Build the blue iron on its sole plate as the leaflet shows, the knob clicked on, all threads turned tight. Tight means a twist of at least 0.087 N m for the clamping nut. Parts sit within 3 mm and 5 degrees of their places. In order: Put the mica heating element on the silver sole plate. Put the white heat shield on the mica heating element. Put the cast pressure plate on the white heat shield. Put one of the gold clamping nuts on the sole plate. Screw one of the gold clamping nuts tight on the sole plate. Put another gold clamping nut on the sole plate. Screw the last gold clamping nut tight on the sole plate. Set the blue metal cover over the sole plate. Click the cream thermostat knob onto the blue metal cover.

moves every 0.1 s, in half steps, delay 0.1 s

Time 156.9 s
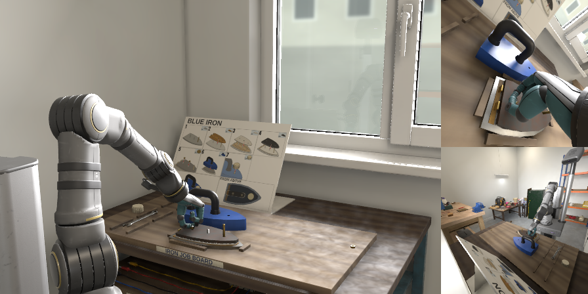C511 R480615553498600500589502546000t517533589i516541591m505538553e433531474

R508494491500648496500t499508496i502491494
R505494489499650497500
R502496490498650499500
R498498490498650499500t499509495i502491493
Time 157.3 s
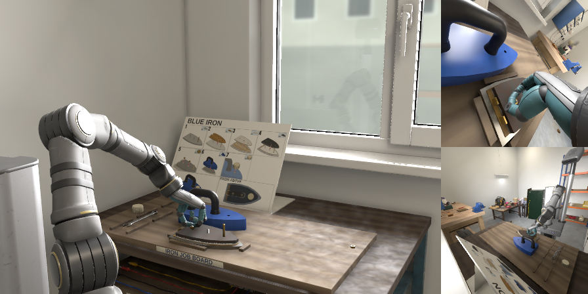C511 R481614553500600501596500472000t517533590i516540592m505538553e424540490

R495498491497648501500t499510495
R494500493497648501500
R492500494497634501500
R493498495497596501500
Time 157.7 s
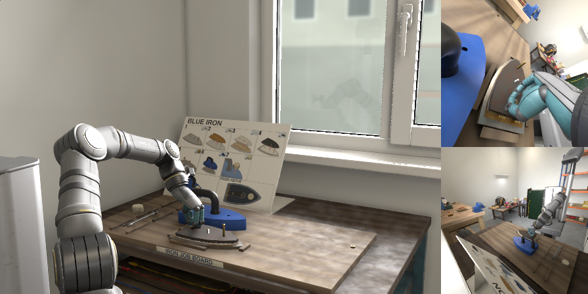C511 R481615552501600501549501413000t517534590i516540592m505538553e427553506

hold
hold
hold
hold
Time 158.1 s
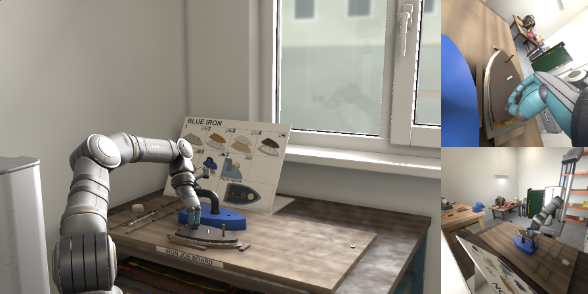C511 R481615552501600501528500404000t517534590i516540592m505538553e431557509

R494496498499502502500
hold
hold
R499498497500500500500
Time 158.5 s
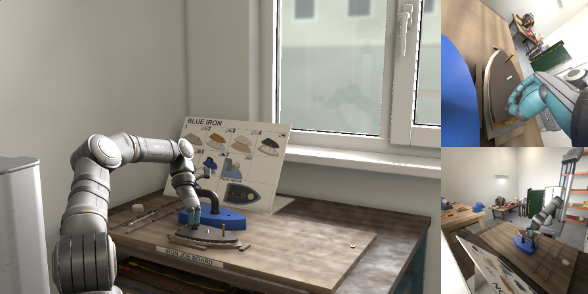C511 R481615552501600501527501404000t517534590i516540592m505538553e431557509

Ri502490492
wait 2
R501498498500500500500
hold
Ri502491492
Rt499508494
R501498498500500500500i502492492
Rt499507494i502493492
Ri502493493
Rt499506495i502494493
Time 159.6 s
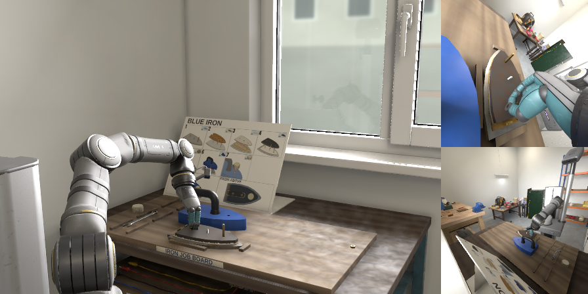C511 R481615552501600501527501404000t517534589i516541591m505538553e431557509

hold
Rt499503496i501497495m500499501
R501496498t498496499i500506499m500501503
Rt498488500i499516501m500499507
Rt498486502i498518502m500499508
Rt499490502i499512502m500499506
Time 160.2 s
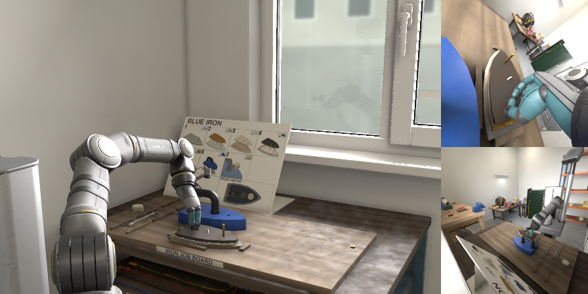C511 R481615552501600501527501404009t515524589i515554591m505537559e431557509

Rt499497501i499504501
Rt500501500i500499500
Rm500500501
Rt500502500i500498500
hold
Ri500499500
hold
Rt500501500i500499499
hold
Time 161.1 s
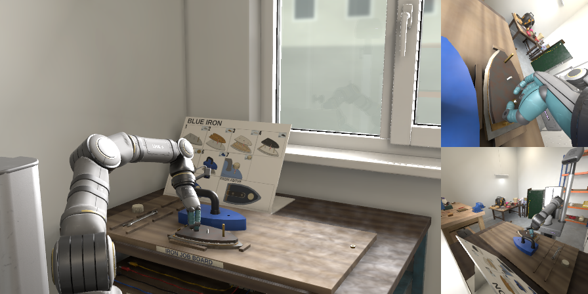C511 R481615552501600502527501404009t514524590i515555592m505537562e431557509

Ri500498500
Rt500501500i500499500
hold
R496498498
R489496495497498503500
R486496496497470503500
R491496496497426501500
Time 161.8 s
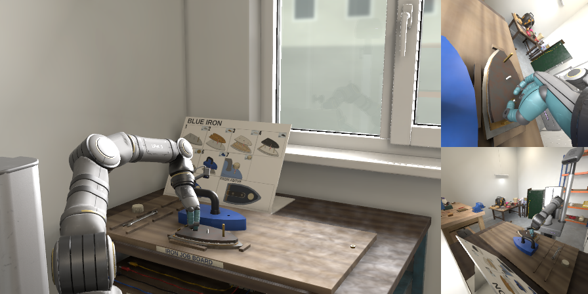C511 R480614551501600501529500404009t514525590i515555591m505537562e430556509

R496498498499386502500
R501498498500360500500
R503498499498348499500
R502500501498344499500
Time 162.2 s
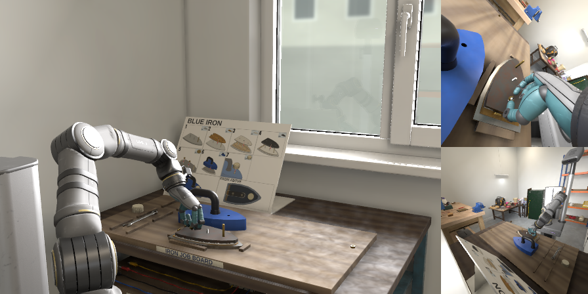C511 R480614551500600501580501440009t514525590i515555591m505537562e423545497

R501500503498342499500
R501502503500342500500
R498502504500342500500
R497504503502344501500
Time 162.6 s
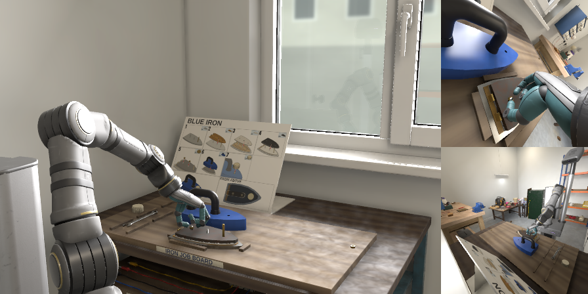C511 R480614551500600499598500518009t514525590i515555591m505537562e429533479

R496502505502358501500
R497500503502382501500
R498498504503406499500
R503496503503420499500
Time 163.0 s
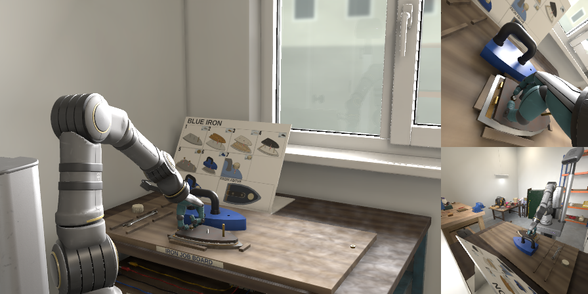C511 R479615552499600499565501576009t514525590i515555591m505537562e439529467

R504496502501426498500
R506496502501428498500
R504496502501426498500
R501498503503426499500
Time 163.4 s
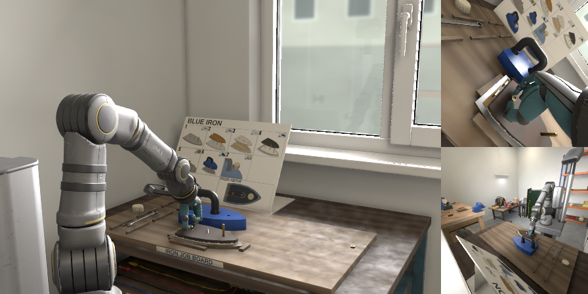C511 R480615552500600498533502594009t514525590i515555591m505537562e441529467

R500498504502420501500
R498498506504400502500
R497496507504376502500
R498496506504358502500
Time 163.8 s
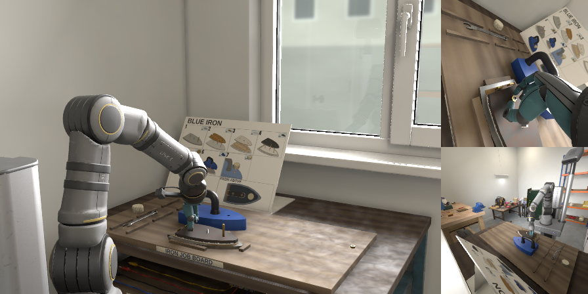C511 R479615552500600498486502599009t514525590i515555591m505537562e444531473

R498496504504348502500
R497498501504344502500
R496500498501342503500
R497502497501342503500
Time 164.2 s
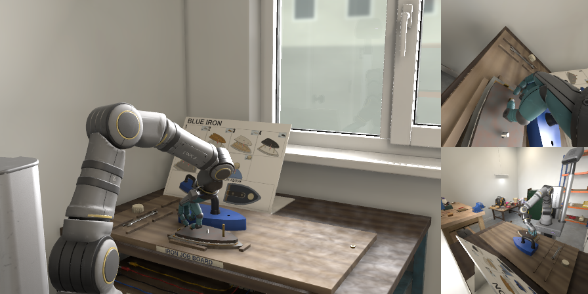C511 R479614553502600500419501559009t514525590i515555591m505537562e451538488

R498502495498342504500
R498500495498344504500
R500500496499352502500e519574569
R502498496499390502500
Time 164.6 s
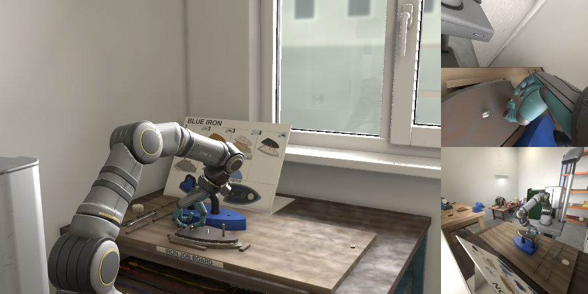C511 R478614552501600500402501481009t514525590i515555591m505537562e457549500

R501498498
hold
hold
hold
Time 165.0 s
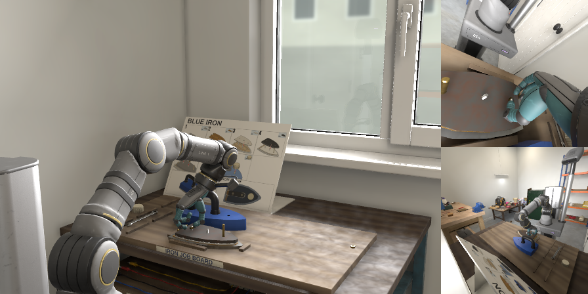C511 R478614552500600500411500454009t514525590i515555591m505537562e457553503

hold
R504500502t500502500i500497500
R506502502500500500500t500504500i500495500
R506502500
Rt500501500i501495500
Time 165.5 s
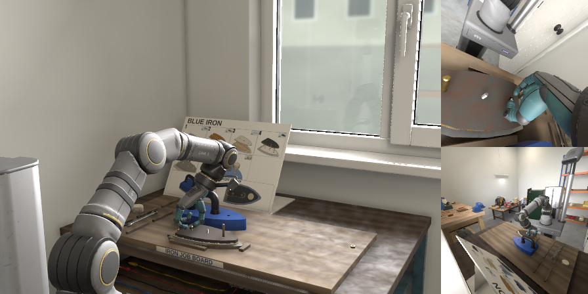C511 R479614552500600500411500454005t514527590i515551592m505537562e457554504

Rt500497500i501495500
R502500501i501495500
Rt500499500i500499499
R502500501500508500500t501504498i501496497m500500498
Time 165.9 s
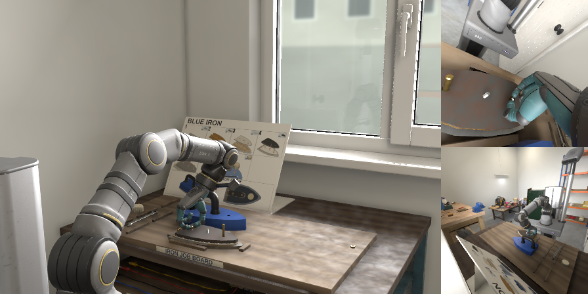C511 R479614552500600500411500454005t514525590i516548592m505537562e458554504

R502500501500546500500t501508497i501493495m500500497
R504500502500592500500t501509497i501492495
R504498502500630500500i502491495m500500497
R505498504500650500500t501508497i502491495e472426432
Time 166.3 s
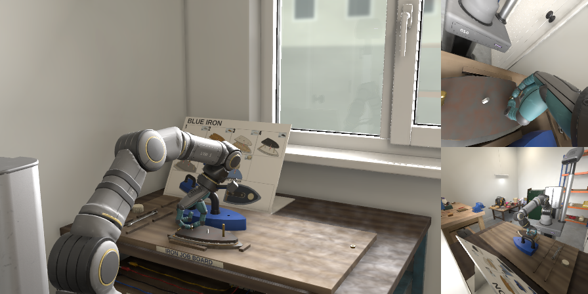C511 R479615553501600500401501486002t515528589i516548591m505537559e457549500

R506498502499658502500m500500497
R506498500501660503500
R506500500501662503500m500500497
R504500500500660500500
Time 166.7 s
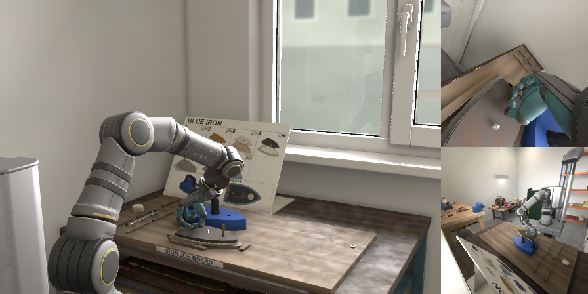C511 R480614553501600500423500564002t515528590i517547592m505537556e451538487

R505500498500660500500
R505500498500652500500m500500498
R503500497502614501500
hold
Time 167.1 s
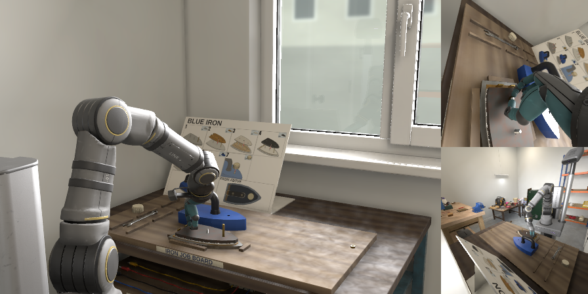C511 R480614553500600499491501600002t514528590i517547591m505537554e444530472

hold
hold
R502500501t502507497i500493496m500501499
Rt502508496i500492495
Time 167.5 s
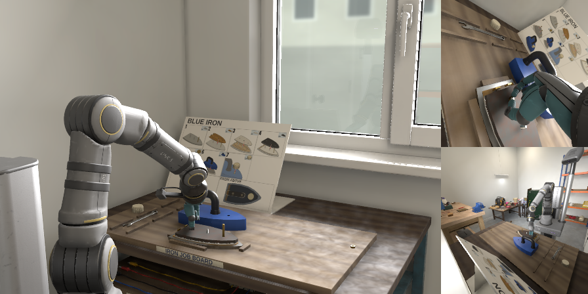C511 R480614553500600500504500600002t514528590i517547592m505537553e443530470

R502500501500500500500t502508497i500492496
Rt502507497i501493497
R502500501500504500500t502504498i501496498
R503500499500522500500t501505498i501495498
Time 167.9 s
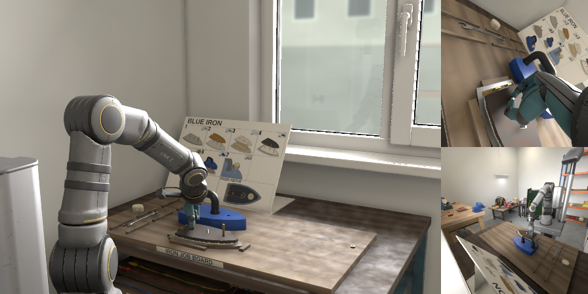C511 R480614553500600500504500600002t515527590i515547592m505538552e443530470

R503502499500544500500t501504498i501496498
R503502499500562500500i500497498
R503502499500570500500t501505498i501495498
R503500499500572500500t500506498i501494497
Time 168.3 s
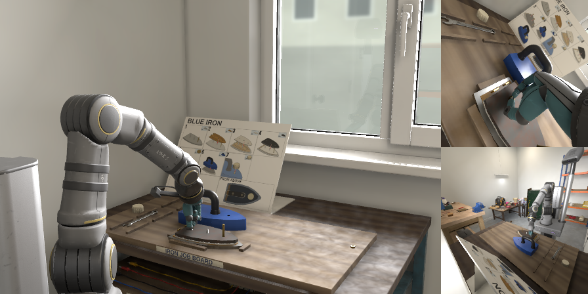C511 R480615552500600499530501595002t516528590i515547591m505538552e442529468

R502500501502574501500i501493497e476500501
R502500501503574499500t500507497i501492496
R502500501501578498500t501508496
R503500499501594498500
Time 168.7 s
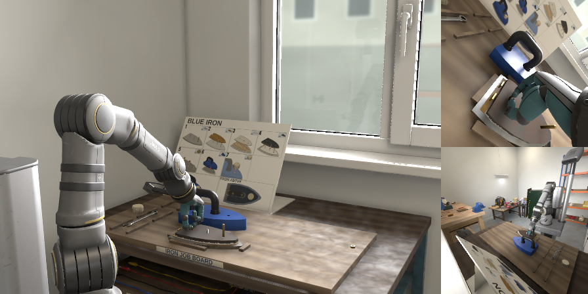C511 R480614552499600499563501577002t514528590i515547591m505538552e438529468

R503500499501618498500
R503500499502638496500i502492496
R503498499500650496500
R501500498500654496500
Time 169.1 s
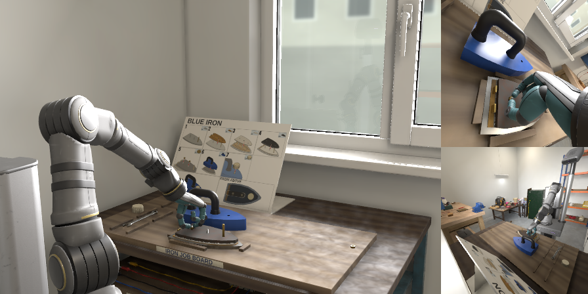C511 R481614552499600500597501524002t514527590i517546591m505538552e426534479

R498500499499654497500
R496502500500654500500t503510495
R497502501500654500500
R497504501499656502500
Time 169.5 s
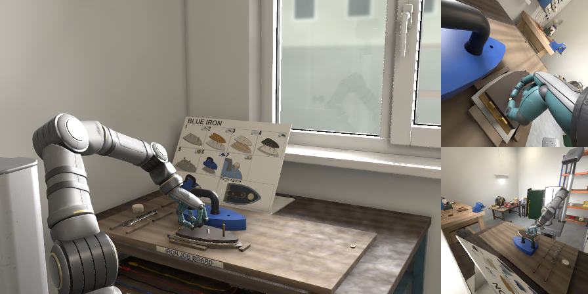C511 R480614551500600501584500446002t514527590i517545591m505538552e419547497

R497504501497652501500
R497504501497618501500
R499504502497574503500
hold
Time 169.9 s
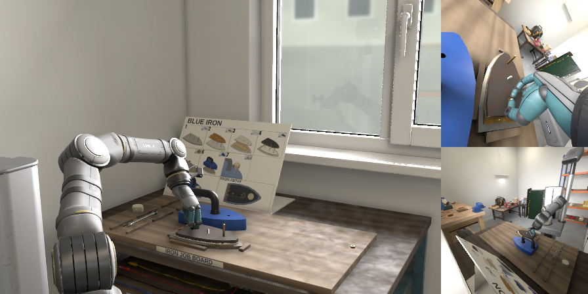C511 R480614552501600500533500406002t514528590i517545591m505538552e427558509

hold
hold
hold
Rt503508496i500494497
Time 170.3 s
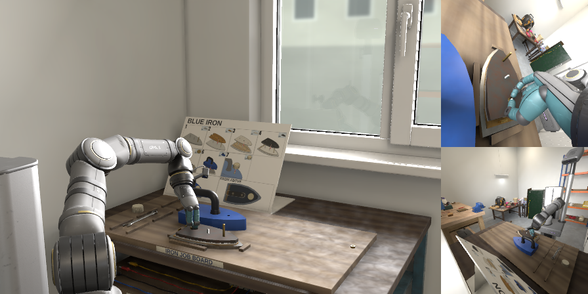C511 R480614552500600500527500404002t514528590i518546591m505538552e429559510

R503506499t501503499i500498499
Rt500499500i500501500
hold
Rt500498500i500502500
R503502499500492500500t500497500i500503500
R503500499500456500500t500495500i500505500
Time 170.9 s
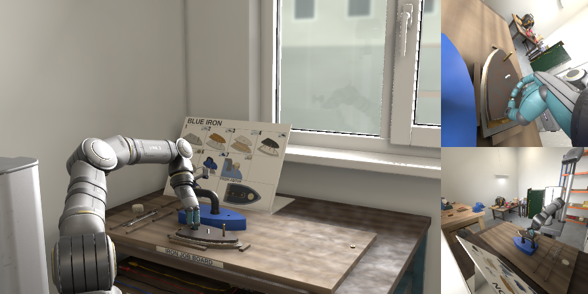C511 R480615552500600500527500404004t514526589i518547591m505538552e429559510

R503498499500410500500t500495500
R503498499500374500500t500499501i499505501m500499504e433432428
R503498499500354500500t500502501i498503501m500498506
R504500502498346499500m500499507
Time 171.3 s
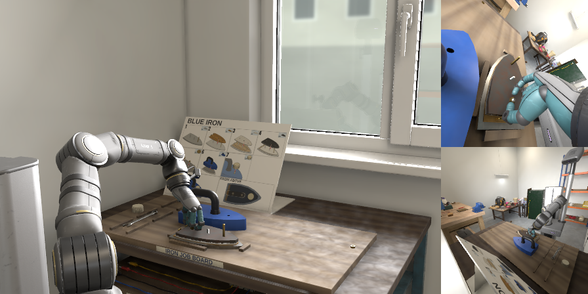C511 R480615552500600501565500424010t514522590i517553591m505537554e420551502

R504500502498342499500i498501500m500500505
R501502503498342499500t501501500m500500504
R499502502500342500500
R498504504500342500500
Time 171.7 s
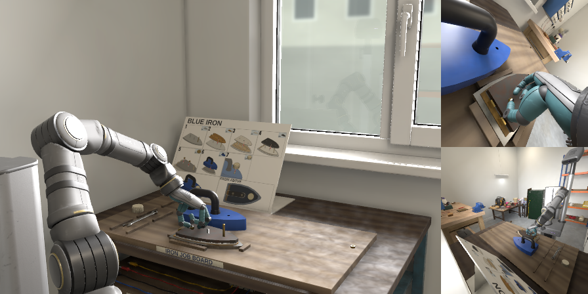C511 R481614552500600500600500495009t514524590i515554592m505536561e422537484

R497504503501346503500
R496504505502366501500
R498500504502390501500
R498498504503410499500
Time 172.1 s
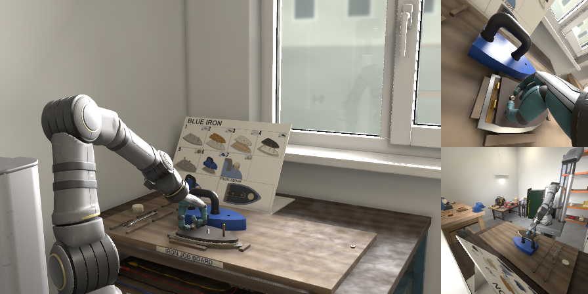C511 R481615552499600499575502566008t515524590i515554591m505536562e436530470

R501496503501420498500
R504496502501422498500
R504496502503422499500
R503498503503420499500
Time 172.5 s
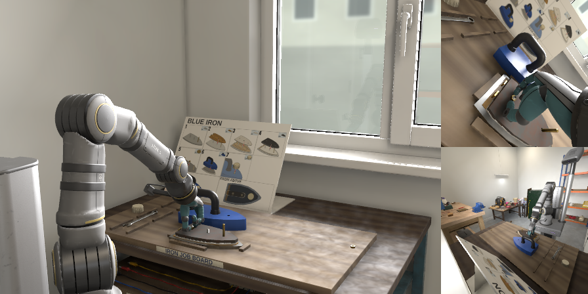C511 R480615552499600498541502591008t515524590i515554591m505536562e441529468

R500498504504416500500e525506524
R500498506504398502500
R500498506504376502500
R498496506504358502500
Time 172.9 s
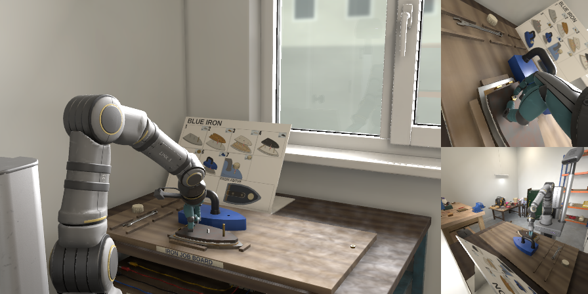C511 R480615552500600498496502600008t515524590i515554591m505536562e445531473

R498496504504348502500
R497498501504344502500
R499500497501342503500
R497500497501342503500
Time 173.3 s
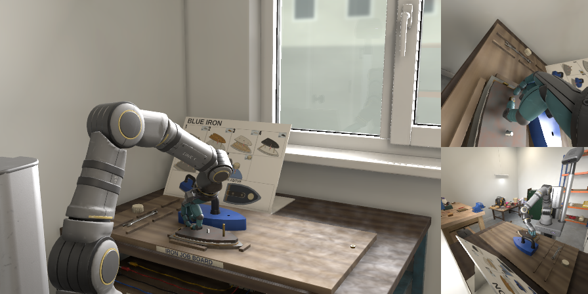C511 R480615553501600500427501568008t515524590i515554592m505536562e453538487

R498500495499342502500
R500500496499344502500
R500500496499350502500
R502500496499386502500
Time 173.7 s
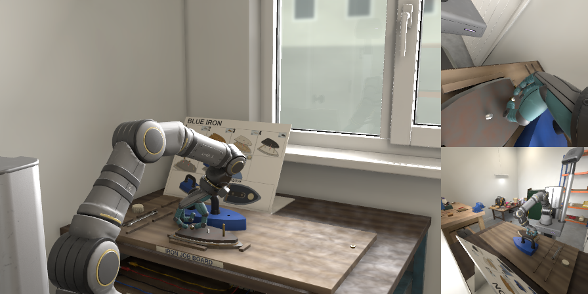C511 R479615553501600500400501492008t515524590i515554592m505536562e460550499

R501498498499430502500
R501498498
hold
hold
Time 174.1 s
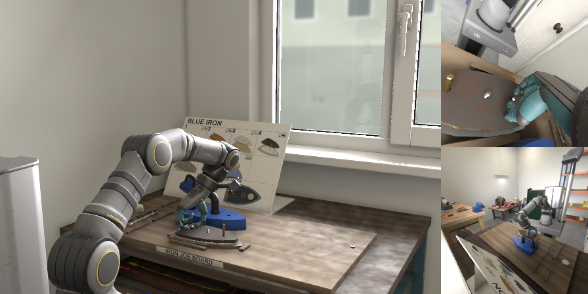C511 R479615552500600500411500454008t515524590i515554592m505536562e461554502

hold
Rt500502500i500498500
Rt500505500i501495500
hold
Ri501495500
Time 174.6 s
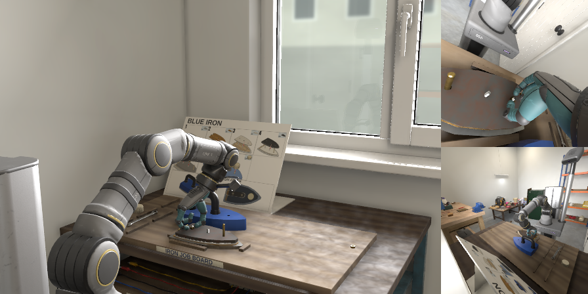C511 R479615552500600500412500453004t515527590i515551592m505536562e461554502

Rt500497500i500495500
Ri500495500
Rt500499499i500499499
Rt500504499i500498498m500500499
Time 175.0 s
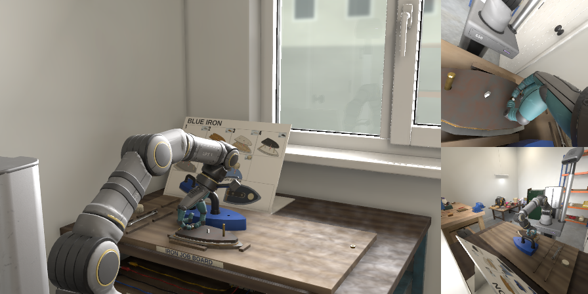C511 R479615552500600500412500453003t515526590i515547592m505536562e461554502

Rt501505498i501497497m500500497
Ri501496498
Rt500504499m500500497
Rm500500497
hold
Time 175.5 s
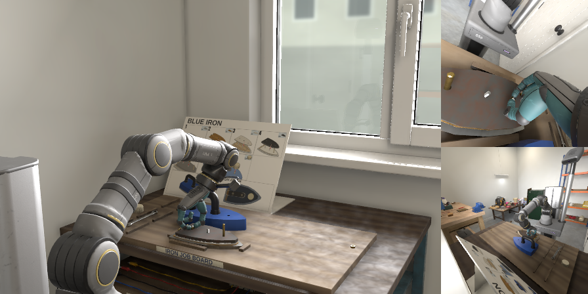C511 R479615552500600500412500453002t515528590i516547592m505536558e461554502

Rm500500497
R500498500500504500500
R500500500500540500500e494484489
R502500501500584500500m500501499
R501498503500622500500
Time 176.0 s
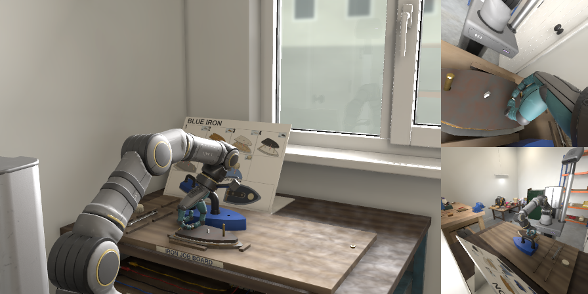C511 R479615552500600500408500461001t515528590i516547592m506536555e460552501

R503498503500642500500
R503498503500650500500t501504499i501495498m500501499
R504498502500652500500t501505498i501494497
R504498500499652502500t501506497i501493496
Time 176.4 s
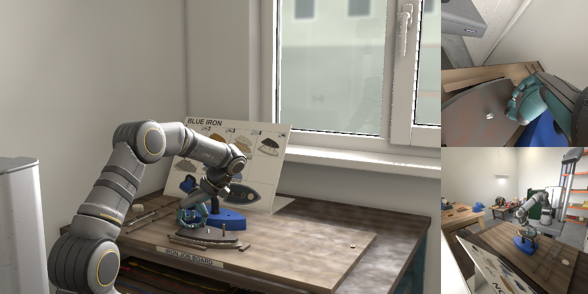C511 R480615553501600500405501531002t515528590i516546592m505538554e456541490

R504498500501652503500t501508497i501493496m500500499
R507498499502652501500t501508496i501492495
R505498498500652500500t501509496i501492495
R508498497500636500500
